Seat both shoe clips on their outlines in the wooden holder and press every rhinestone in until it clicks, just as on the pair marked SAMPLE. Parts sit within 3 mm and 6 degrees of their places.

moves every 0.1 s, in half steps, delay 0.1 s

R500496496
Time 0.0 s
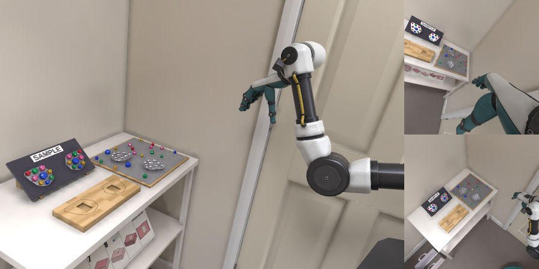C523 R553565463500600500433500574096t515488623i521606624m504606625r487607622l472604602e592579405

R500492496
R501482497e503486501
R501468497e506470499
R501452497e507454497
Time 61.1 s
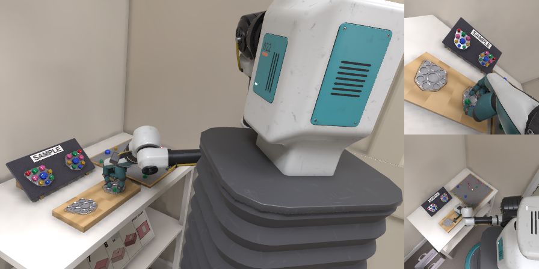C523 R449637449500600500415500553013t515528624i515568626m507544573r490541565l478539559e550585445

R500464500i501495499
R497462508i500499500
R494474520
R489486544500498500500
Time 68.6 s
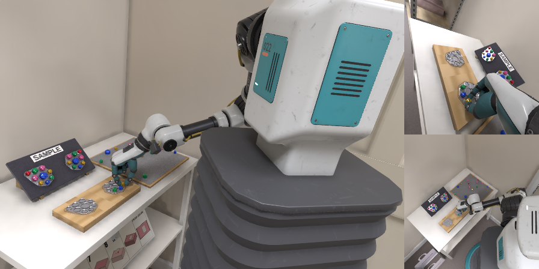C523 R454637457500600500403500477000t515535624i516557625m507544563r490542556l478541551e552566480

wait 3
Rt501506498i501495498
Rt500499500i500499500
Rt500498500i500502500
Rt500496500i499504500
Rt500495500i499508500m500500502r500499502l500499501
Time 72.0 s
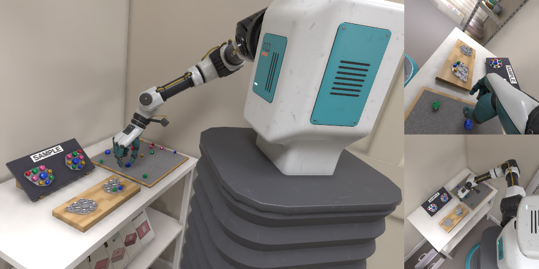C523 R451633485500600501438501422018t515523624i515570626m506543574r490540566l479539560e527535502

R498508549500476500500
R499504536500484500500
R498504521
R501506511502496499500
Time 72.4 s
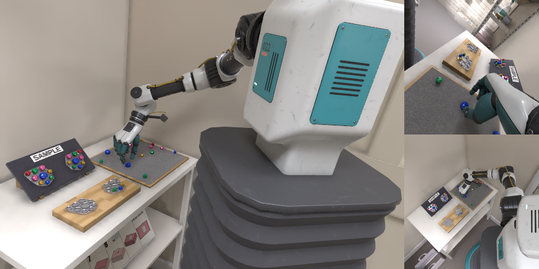C523 R450635495500600500453500412018t515523624i515570626m506543574r490540566l479539560e523544498

R502504504
R500500500
R501498497500500500500
hold
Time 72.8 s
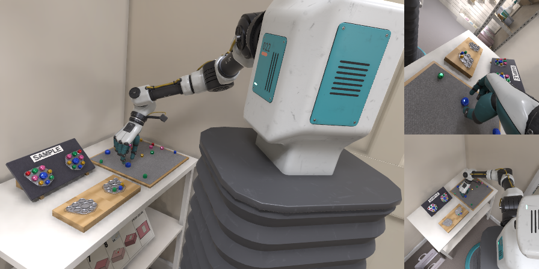C523 R450637497500600500454500411018t515523624i515570626m506543574r490540566l479539560e522546496

hold
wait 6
R503494497
hold
hold
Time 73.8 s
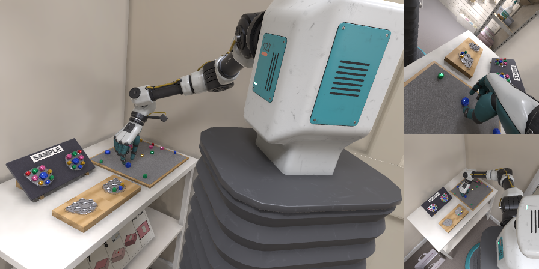C523 R450637497500600500454500411018t515523624i515570626m506543574r490540566l479539560e522546496

hold
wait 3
R499508498
R497518499
R498520496
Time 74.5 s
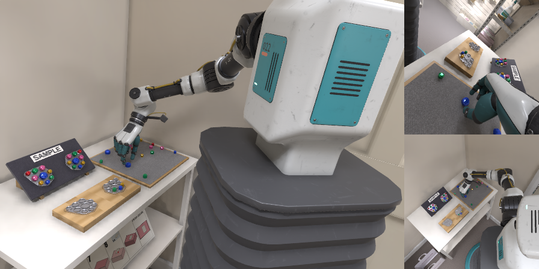C523 R450637497500600500454500411018t515523624i515570626m506543574r490540566l479539560e522547496

R498514496
R501506497
hold
hold
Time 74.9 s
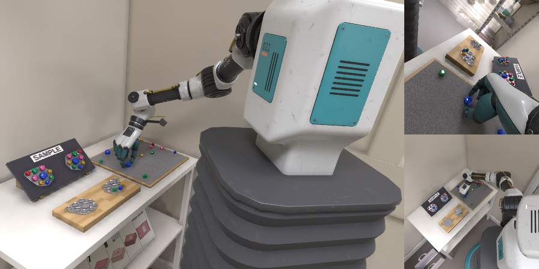C523 R450641497500600500454500411018t515523624i515570626m506543574r490540566l479539560e521551493

hold
Rt500505500i500494500
hold
Ri500494500
Rt500504500i500494500
Ri501494500
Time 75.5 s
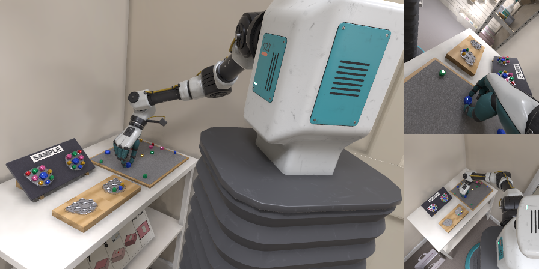C523 R450641497500600500454500411012t515528624i515565626m506543574r490540566l479539560e521551493

Rt500501500i500498499
Rt500503499i501495498m500500499l500500499
Rt501508498i501491497m500500497r500500498l500500497
Rt501512497i502488497r500500497l501500497
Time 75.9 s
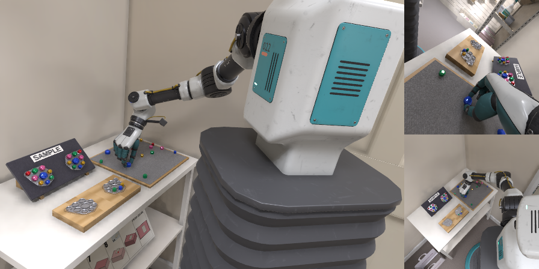C523 R450641497500600500454500411009t515528624i515562625m506543574r490540566l478539560e521551493

Ri502489497m500500497r500500497
Rt501512497m500500497r500500497l501501497
Rm500500497r500500497
R501488497m500500497r500500497l500500498
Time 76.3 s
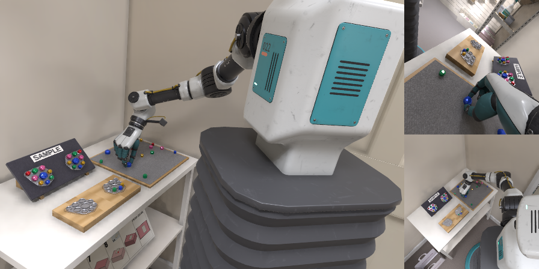C523 R450641497500600500454500411008t515529624i516561625m506543571r490540563l479539557e521551493

R501478497m500500497r500500497l500500498
R499470494
R498468486m500500497r500501497l500501498
R498466472
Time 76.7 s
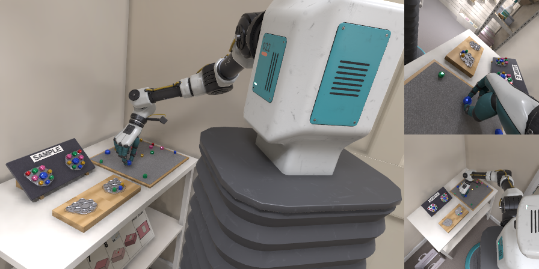C523 R450638496500600500454500411008t515529624i516561625m507544567r490540559l479540553e522548495

R499466459
R498470433t502512497m500501498r499501499l500501499
R496478409500498500500
R494486391
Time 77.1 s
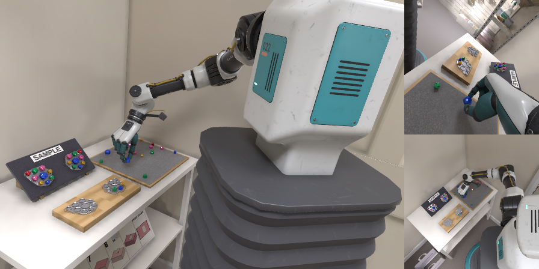C523 R449632489500600500454500411008t515529624i516561625m507544564r490541557l478541552e524541499

R493492384m500501499r500502499
R493496389
R494496400
R495496421
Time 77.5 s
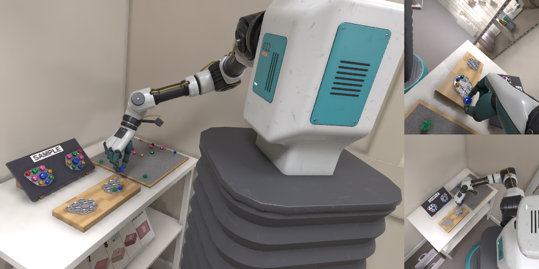C523 R448631467500600500455500411009t516529624i516561625m507545563r490543556l478542551e528547497

R497500444
R497506469
R499514483
R499522494
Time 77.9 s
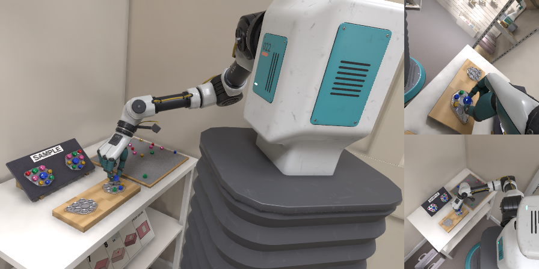C523 R448631455500600500455500411009t516529624i516561625m507545563r490543556l478542551e530557491

R500524496
R501516497
hold
hold
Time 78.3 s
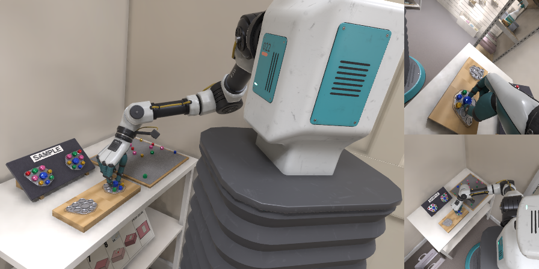C523 R448636454500600500455500411009t516529624i516561625m507545563r490543556l478542551e531561487

hold
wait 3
R498500496
R497502497
R497502497
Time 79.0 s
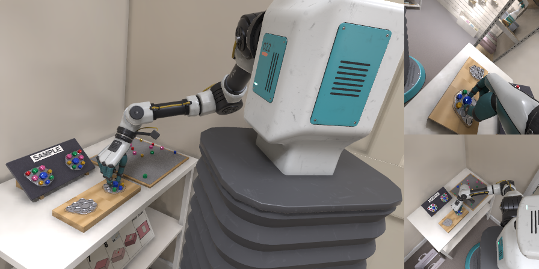C523 R448636454500600500455500411009t516529624i516561625m507545563r490543556l478542551e531562486

R499502498
R499502498
hold
hold
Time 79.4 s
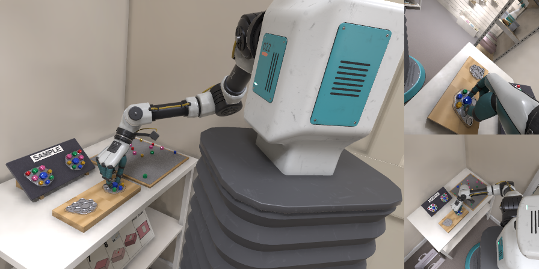C523 R447637454500600500455500411009t516529624i516561625m507545563r490543556l478542551e531563485

hold
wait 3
R501500497t501506499i500495499
Rt500499500i500499500
Rt500498500i500502500
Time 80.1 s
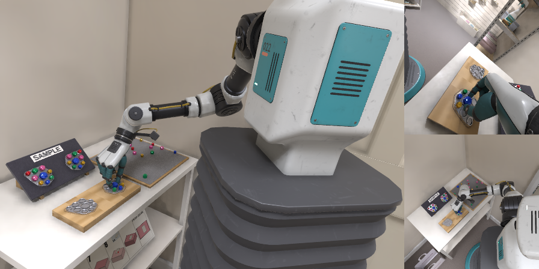C523 R447637454500600500455500411010t516528625i516561625m507545563r490543556l478542551e530563485

R499500498t500497500i500505500
Rt500494500i500510500m500500502r500499502l500499501
Ri499512500m500497504r500497503l500500503
Rt500498500i499512501m500499506r500499505l500499503
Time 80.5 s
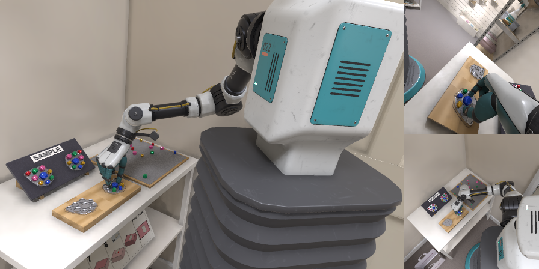C523 R447637455500600500455500411016t516523625i516563624m507545564r490542557l478541552e531563485

Rt500501500m500500506r500499503l501497504
Ri499500500m500500506r500500502l501498505
Ri499498500m500500505r500500502
Rr500500502
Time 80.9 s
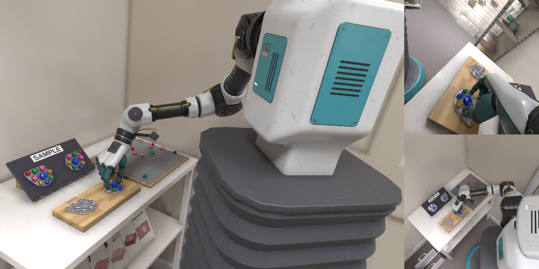C523 R447637454500600500455500411020t516523625i515573625m507544571r490541561l479539557e531563485

Ri500498500r500500502l500500502
Rm499500501r500500502
R499494498t499501500r500499503
R499478498t500506499i501495499r500499502l501500500
R500464500t499503500i500497500
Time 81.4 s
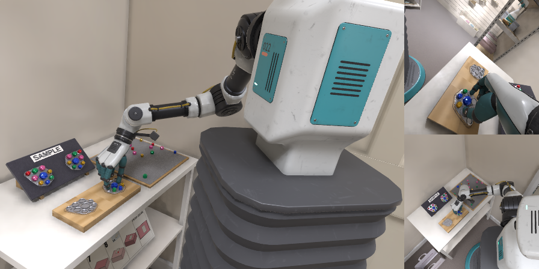C523 R447637454500600500455500411018t515524625i515570625m506544574r490540565l478539560e531563485

R501464506t500504499i500496499
R503474516500502500500t500499500i500499500r500500501
R503486540500506500500t500499500
R505492564500510500500
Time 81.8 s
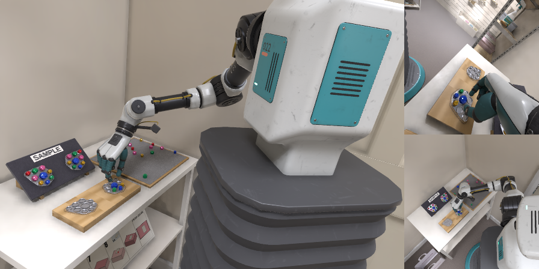C523 R448631457500600500454500411013t515527624i515567625m506544574r490540566l479539560e530556491

R507496592499514498500
R506498609500518500500
R507498622500520500500
R509496626500520500500
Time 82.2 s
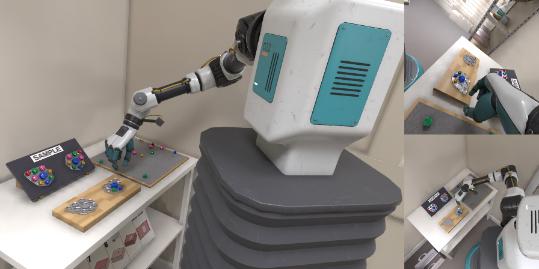C523 R448631476500600500445500416014t515526624i516567625m506544574r490540566l479539560e528542499

R508496628502520499500
R507496626500518500500
R508496624500518500500
R510496619500518500500
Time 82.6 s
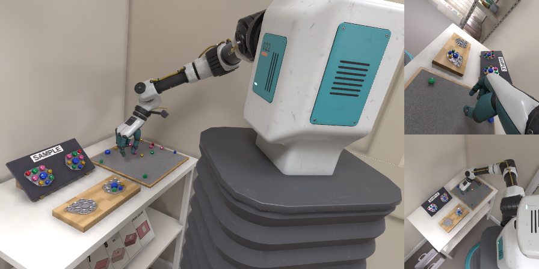C523 R450631502500600500435500424014t515526624i516567625m506544574r490540566l479539560e524534502

R509502593502516499500
R507508563502510499500
R504514538502506499500
R503516521500504500500
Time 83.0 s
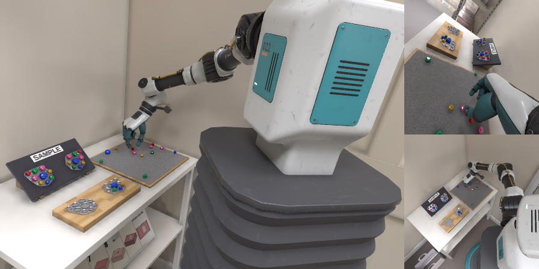C523 R451632520500600500428500431014t515526624i516567625m506544574r490540566l479539560e520539499

R502518510
R502516504
R501508497
R500500496
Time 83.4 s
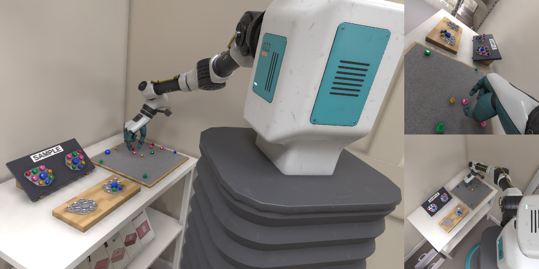C523 R451637523500600499427499432014t515526624i516567625m506544574r490540566l479539560e516546495

hold
hold
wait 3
R504492494
hold
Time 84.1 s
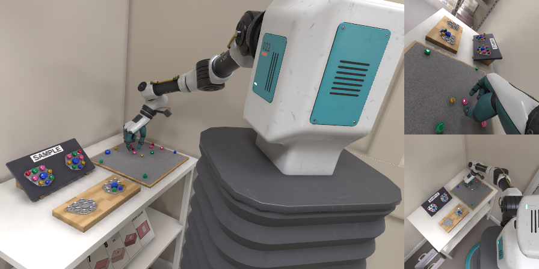C523 R451637523500600500427500432014t515526624i516567625m506544574r490540566l479539560e515546494

hold
hold
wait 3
R501506497502502499500
R500516496
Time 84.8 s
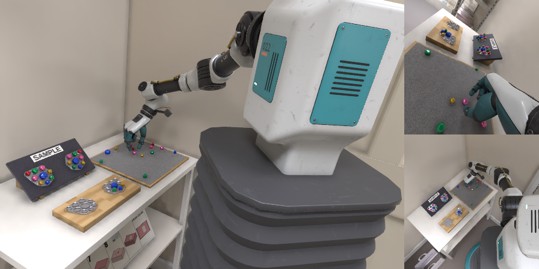C523 R451637523500600500427500432014t515526624i516567625m506544574r490540566l479539560e516546495

R502518495
R502512495
R502504495500500500500
hold
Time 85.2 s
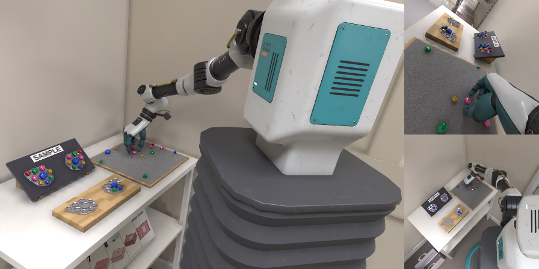C523 R451641523500600500426500432014t515526624i516567625m506544574r490540566l479539560e513549492

hold
hold
R504494494t500503500i499497500
hold
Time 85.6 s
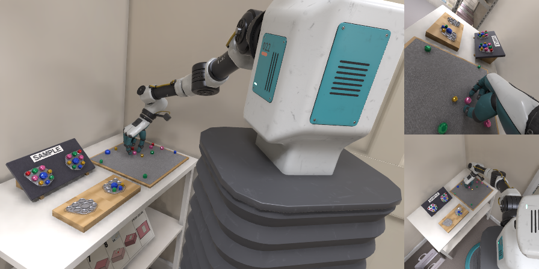C523 R451641523500600500426500432014t515526624i516567625m506544574r490540566l479539560e512550491

R504494494t500501500i500499500
Rt500506499i501495499m500500499r500500499l500500499
Rt500502500i500498500m500500501l500501500
Rt500505499i500495499m500500499r500501498l500500499
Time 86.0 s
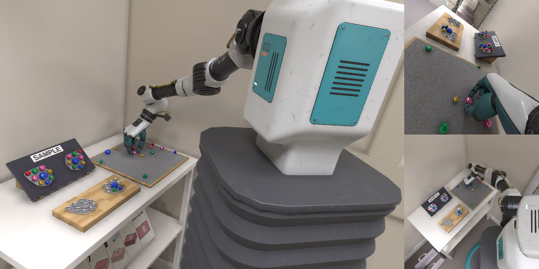C523 R451641523500600500426500432008t515531624i516563625m506543573r490540566l479539559e512550492

Rt500498501i499502501m500500501r500500501l500500501
Ri500501501r500500501
Rt500503501i500497501
Rt500505500i501494500
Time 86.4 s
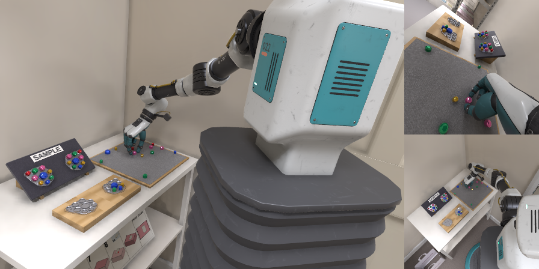C523 R451641523500600500426500432009t515530625i515564626m506543574r490540566l479539560e512550492

Rt500506500i501493500
Rt500503499i500497499
Rt501507498i501493498m500500499r500500499l500500499
Rt501511496i502489496m500500497r500500497l501500497
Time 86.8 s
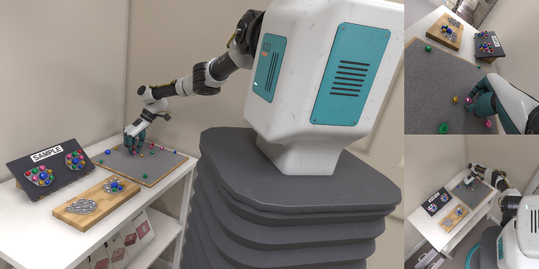C523 R451641523500600500426500432004t515533625i516560626m506543574r490540566l479539560e512549492

Rt501513496i502487496
Rm500500497r500500497l501501497
Rm500500497r500500497l501500497
Rm500500497r500500497
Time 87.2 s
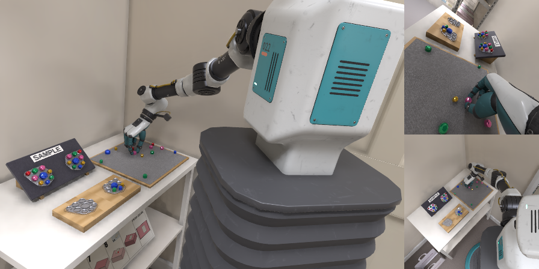C523 R451641523500600500426500432002t515534625i516560626m506544571r490540563l479540556e512550492

Rm500500497r500500497l500500498
hold
R502486495t502512496m500500497r500501497l500500498
R502478495
R504470494m500500497l500501498
